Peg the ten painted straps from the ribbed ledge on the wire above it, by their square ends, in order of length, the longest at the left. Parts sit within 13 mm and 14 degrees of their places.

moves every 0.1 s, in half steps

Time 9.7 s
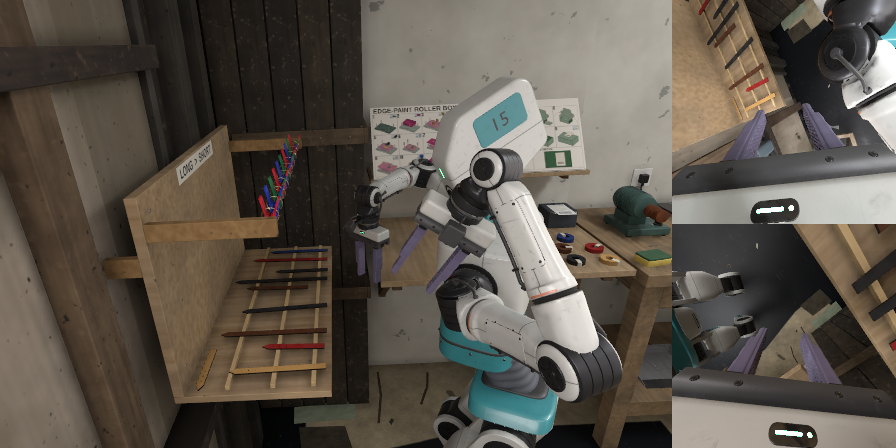C524 R514672539500600500431500572058e564607599 L532608427457587525585548480064e579609370

B500500582
B501500581
R498500499 B500500579
B500500577
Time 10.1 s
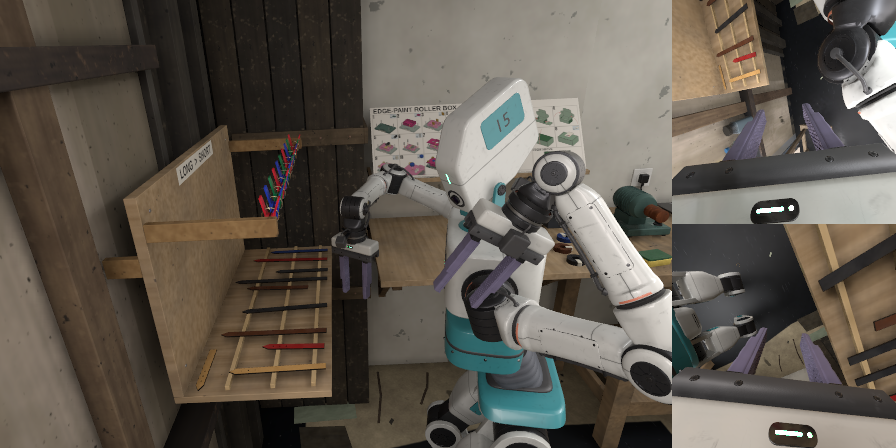C524 R504672516500600500415500553058e538607587 L550608413452587514588548502064e609609369

B500500574
B500500571
B500500568
B500500563
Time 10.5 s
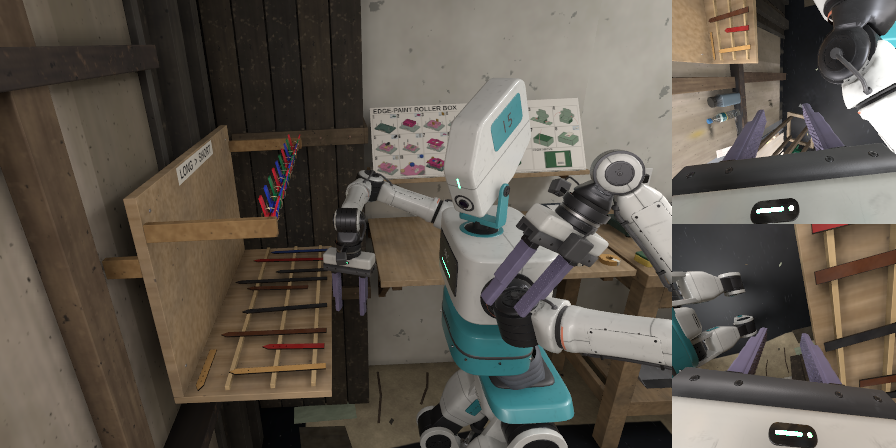C524 R501672495500600500406500534058e517607571 L567608404450587503585548521064e635609375

B500500558
R499500502 L498500501 B500500554
B500500549
B500500543
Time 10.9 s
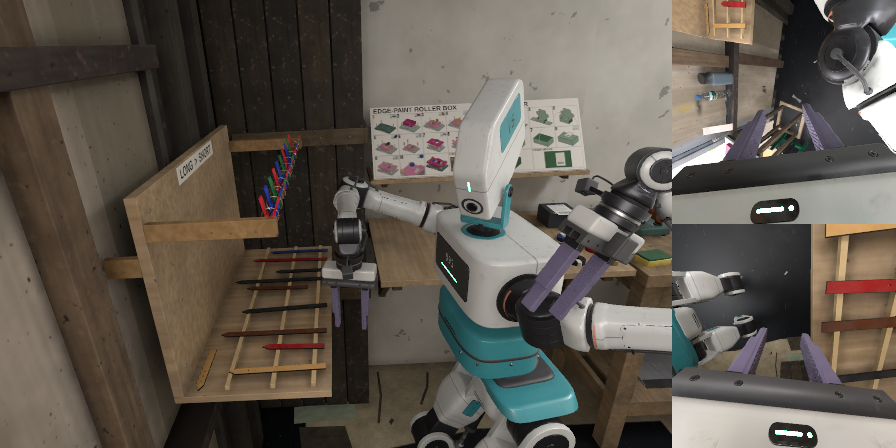C524 R501672480500600500402500518058e505607556 L581608400450587495581548534064e654609382

B500500537
B500500531
B500500525
R499500502 B500500519
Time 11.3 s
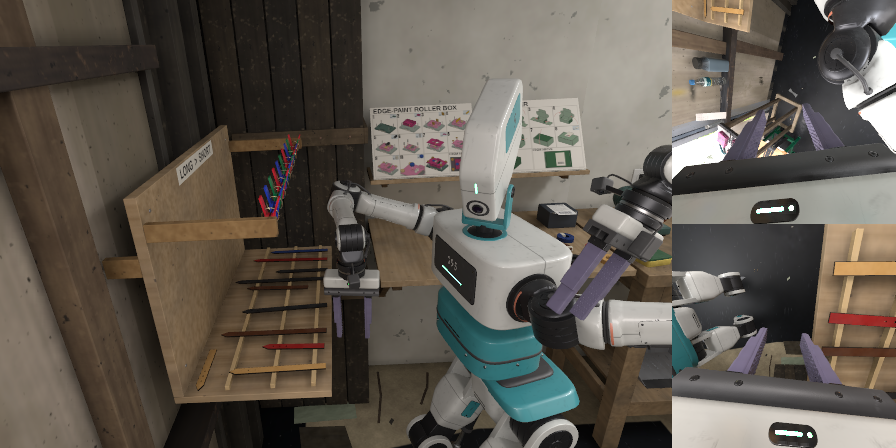C524 R502672471500600500400500509058e499607547 L589608399451587491577548541064e664609388

B500500513
L498500499
hold
hold
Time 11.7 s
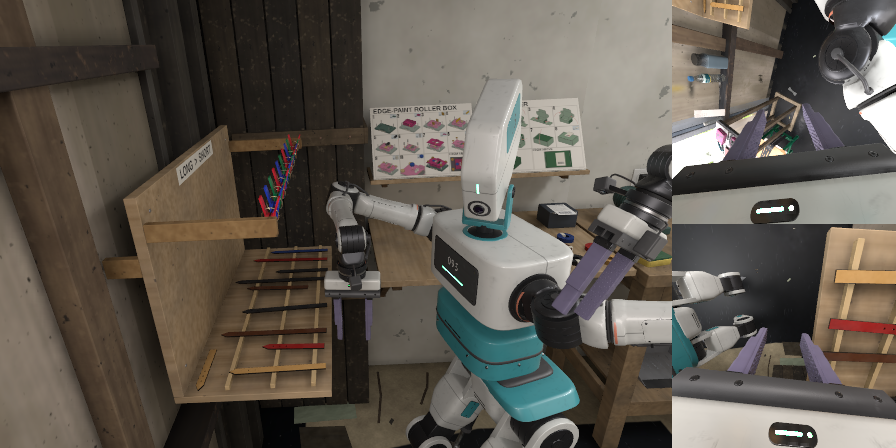C524 R502672470500600500400500508058e497607545 L590608399451587490577548543064e667608390

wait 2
R500498500 L500498500
R500488500e500488500 L500488500e500488500
R500472500e500472500 L500474500e500474500
R500458500e500460500 L500460500e500460500
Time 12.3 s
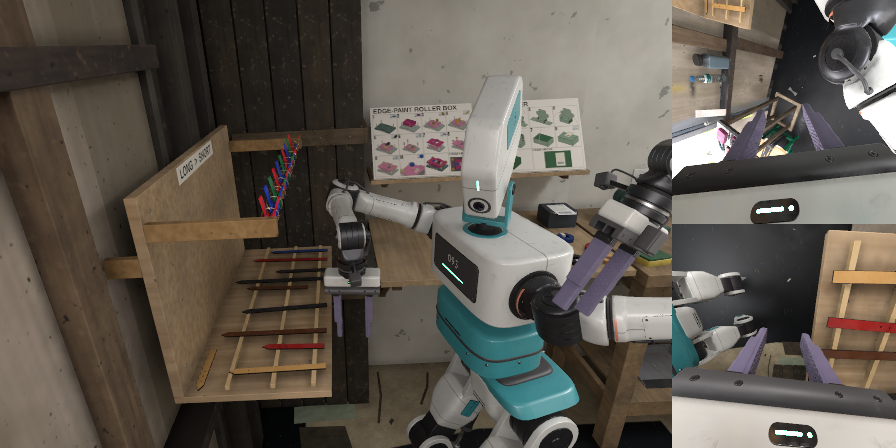C524 R502668470500600500400500508058e497604545 L590605399451587490577548543064e667605390

R500450500e500454500 L500450500e499450502
R500448500e502452501 L500446500e498448501
R500456500e500458500 L500456500e500456500
R500460500e500460500 L500460500e500460500
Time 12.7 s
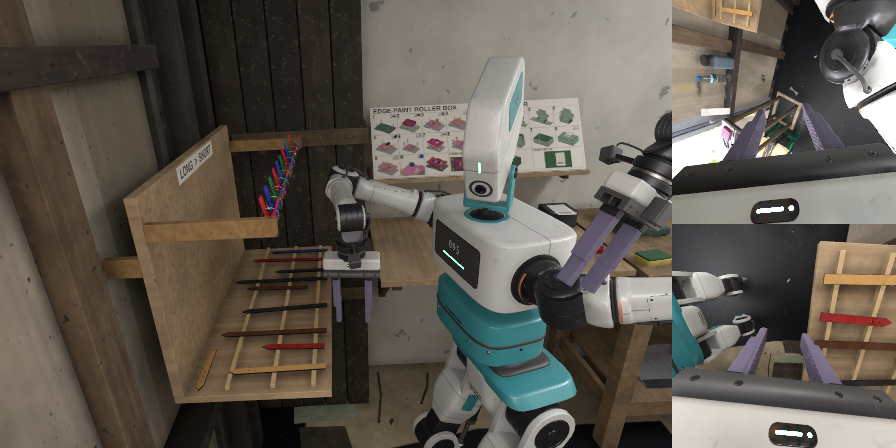C524 R502658470499600500400499508058e498594545 L590594399451587490577548543064e666595390

R500462500e500460500 L500460500e500462500
R500466500e500462500 L500464500e501464498
R500476500e498468499 L500476500e503474497
hold
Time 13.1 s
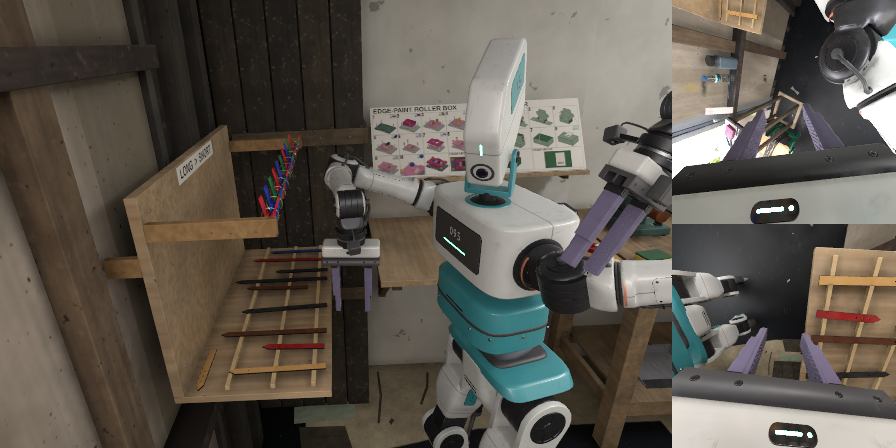C524 R502650470500600500400500508058e497585545 L590586399451587490577548543064e666587390

hold
hold
hold
hold
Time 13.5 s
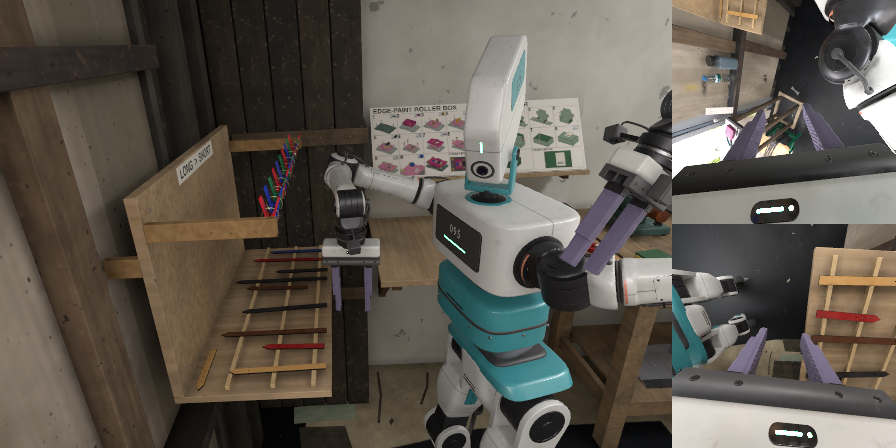C524 R502650470500600500400500508058e497585545 L590586399451587490577548543064e667587390

R497502497494510500500 L491500504506504508500
R489508493486524498500 L477500508516508519500
R479518484477544494500 L453498521531518531500
R471526476467562491500 L431492536546526537500e467576429
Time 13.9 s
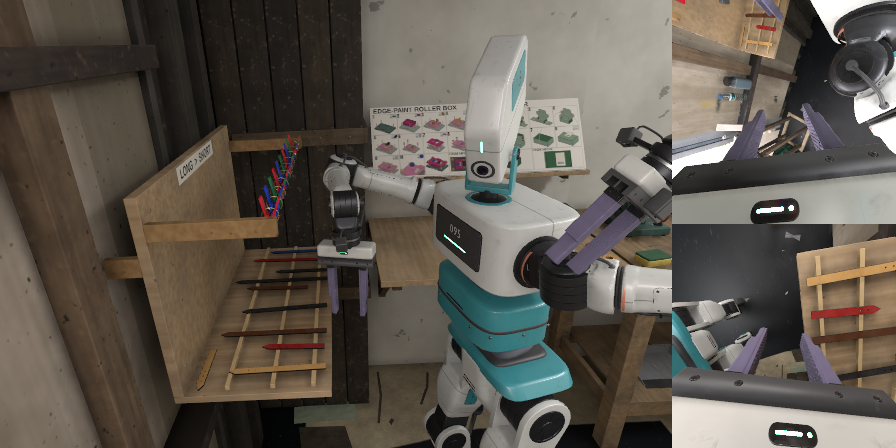C524 R499653467500599487405505532058e497588550 L583586402437577510572553544064e665595383

R463526476462576488500 L411484549551536534500e453564428
R456518480459584483500 L399476560548544529500e442542431
R450508485458586479500 L394472565541546523500e426520429
R446500484459586477500 L394470565535544517500
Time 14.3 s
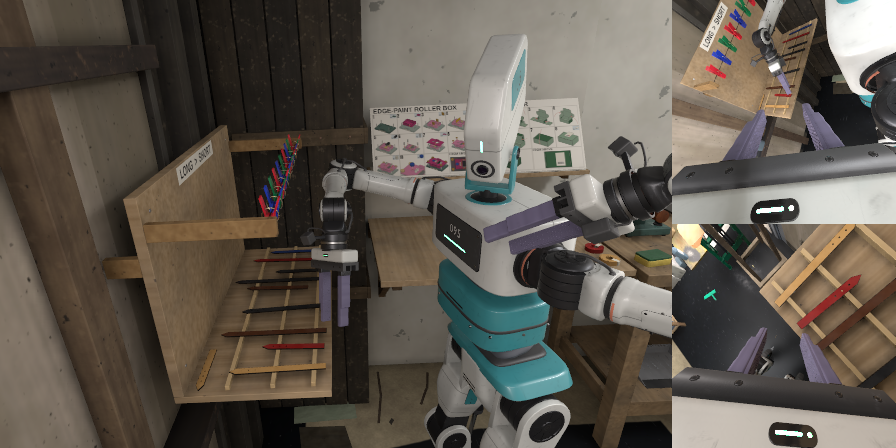C524 R489656463495590458444533576058e498595565 L561581415435553555576553539064e651605367

R443494481458582472500 L394470565533540515500
R437490479457578468500 L394468565536536512500
R429488479456576464500 L396466566539530508500
R423488480454574461500 L396462566543524503500
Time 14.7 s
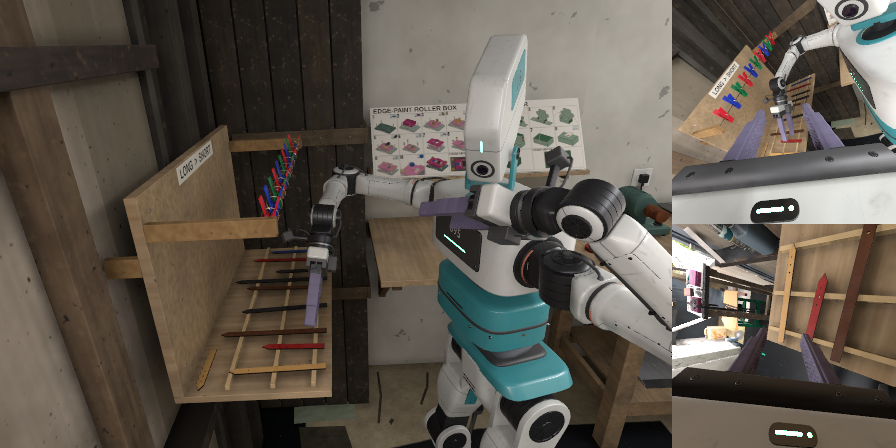C524 R474654458484575436505566575058e500603575 L538574430451529582582548532064e625605353

R418490483455572457500 L396458564547518496500
R412494487459568452500 L396456564546512489500
R409498493464566447500e495520495 L396454564539506485500
R406500494467566444500e490510483 L396454564530500481500
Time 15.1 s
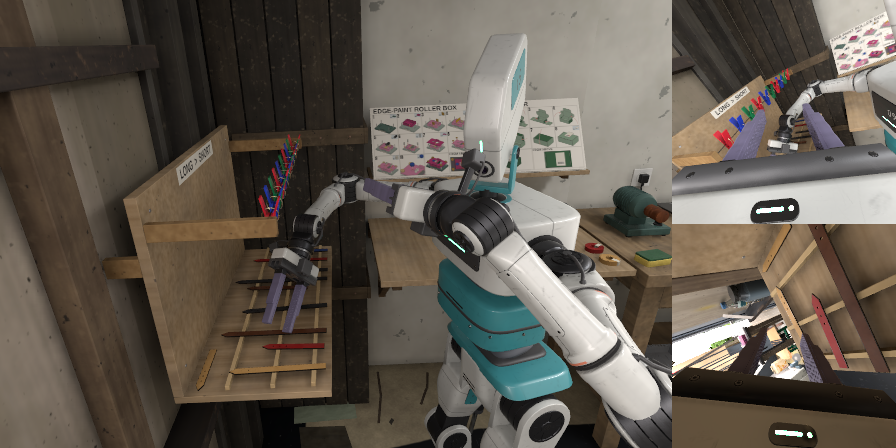C524 R455653456474562426562569536058e500609576 L516564445461507592589528536064e592610350

R408504495470564440500 L398456564517494482500
R412508496473562437500 L396458566506488483500
R414514496471560437500 L393460563498478485500
R418524497470558440500 L390464556489470485500
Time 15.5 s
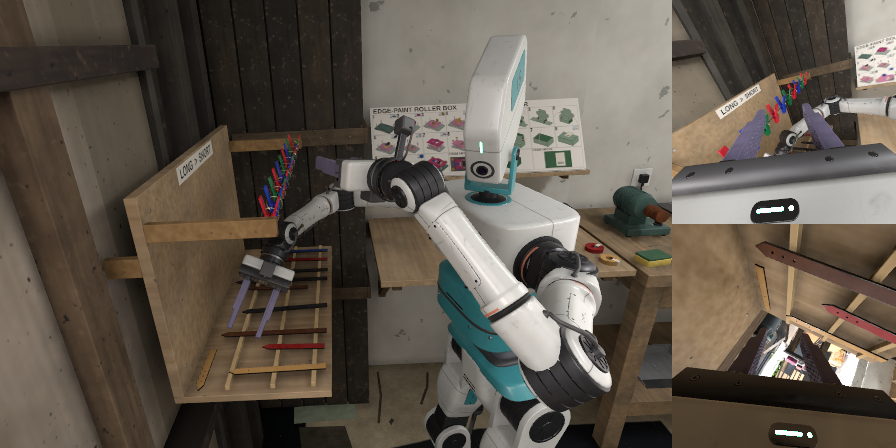C524 R435656455468560426593533487058e498613569 L493556460453510587588516546064e568600359

R426526497472550449500 L384466540484460481500e452386558
R440528499476540458500 L377470521485452478500e466378568
R461522500482528473500 L376474492490442475500e477388573
R477514500489518485500 L381478467495436472500
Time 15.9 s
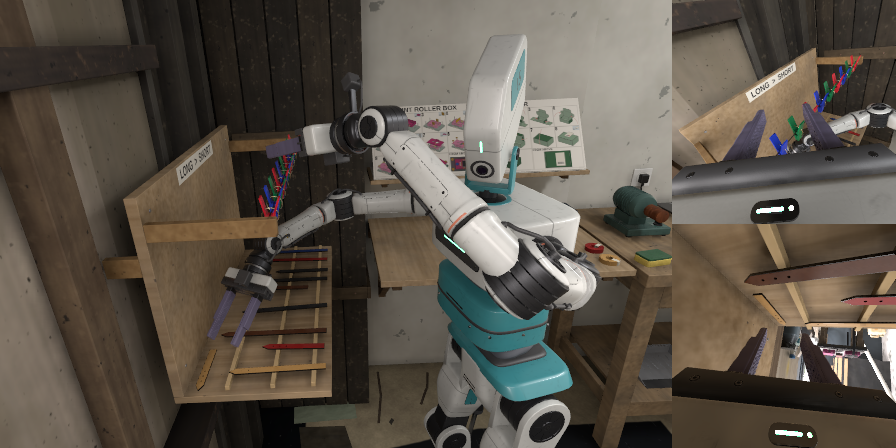C524 R424661455465557426591502459058e496618562 L467550464429529564568507573064e558576374

R490506499496508493500 L399480451500442477500
L419486448504452485500
L444492454503466490500
L467494467501480496500
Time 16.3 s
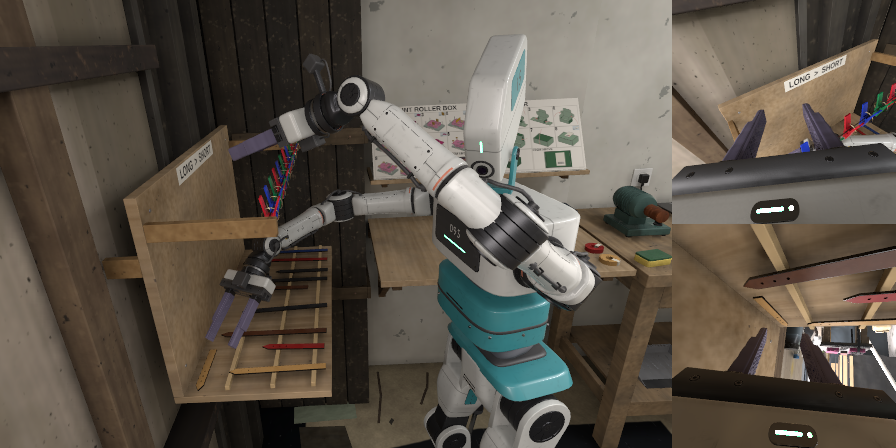C524 R423662455465557426590500457058e496619562 L452548455417538541544500590064e555564386

L484496481500490500500
hold
hold
hold
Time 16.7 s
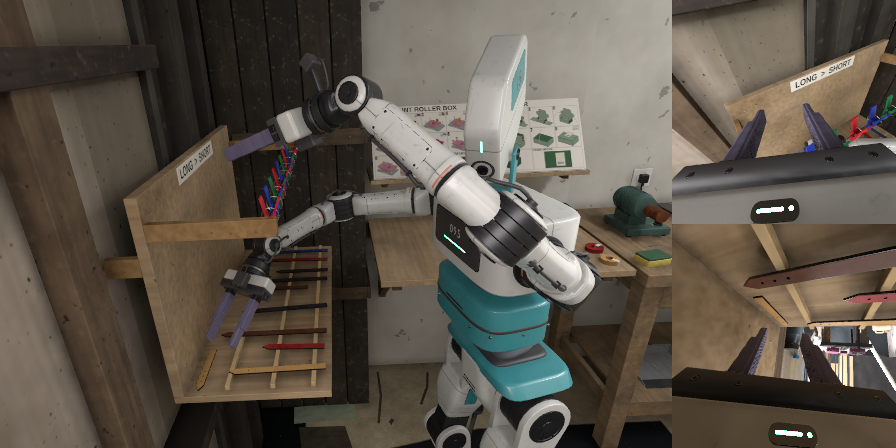C524 R423661455465557426590500457058e496619562 L451547454416537539542500591064e555563387

R493504494
R487508488 L500500500
R478520480
R475532477
